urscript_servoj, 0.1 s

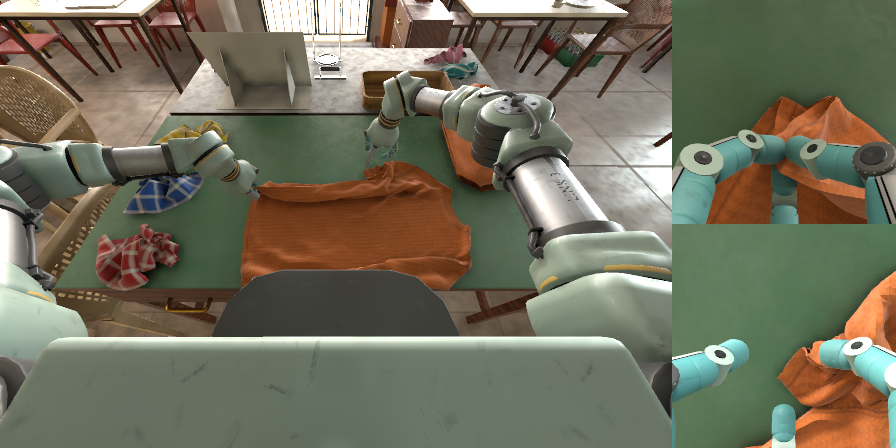R joints 87 14 -107 47 -101 72 -17, 697 -128 862, 20 11 -97, -85 -48 -23, 55, tips 0 -36 147, 31 18 146, -31 18 146. L joints 84 50 -104 109 -145 76 24, 551 258 860, 41 0 -91, 83 -42 37, 1, tips 0 9 142, 7 -3 142, -7 -4 142. Torso joints 369. Base. Head 0 58. Camera 96 1 1389, 53 0 -85, 0 -100 0
servoj([1.5141, 0.2364, -1.8741, 0.8147, -1.7542, 1.2594, -0.3014]) # right
rq_move(156) # right
set_thumb([0.000, -0.036, 0.147]) # right
set_index([0.031, 0.018, 0.146]) # right
set_middle([-0.031, 0.018, 0.146]) # right
servoj([1.4651, 0.8704, -1.8073, 1.9101, -2.5311, 1.3183, 0.4164]) # left
rq_move(254) # left
set_thumb([0.000, 0.009, 0.142]) # left
set_index([0.007, -0.003, 0.142]) # left
set_middle([-0.007, -0.004, 0.142]) # left
set_torso([0.369])
set_base([0.000, 0.000, 0.0000])
set_head([-0.0005, 1.0124])

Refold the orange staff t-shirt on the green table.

servoj([1.5161, 0.2276, -1.8835, 0.8098, -1.7571, 1.2736, -0.3020]) # right
rq_move(155) # right
set_thumb([0.000, -0.035, 0.147]) # right
set_middle([-0.031, 0.017, 0.146]) # right
rq_move(213) # left
set_thumb([0.000, -0.011, 0.128]) # left
set_index([-0.021, 0.012, 0.118]) # left
set_middle([0.021, 0.012, 0.118]) # left
set_base([0.000, 0.000, 0.0003])
set_head([-0.0033, 1.0099])
